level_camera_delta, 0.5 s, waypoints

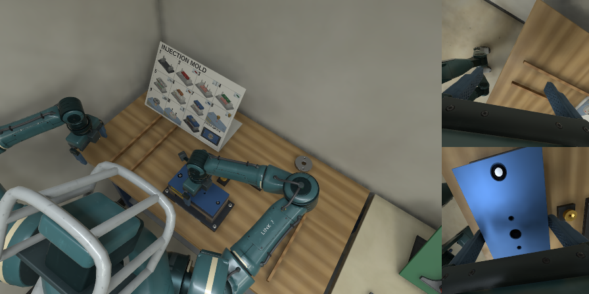R -11 947 401, 0 100 0, 58 0 81, 110. L -383 879 520, 0 100 0, 37 0 93, 110. Base. Camera 1042, 6 85 52, 100 -7 0

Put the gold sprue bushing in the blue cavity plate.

R551458543500484500449 L500500500 B500500500
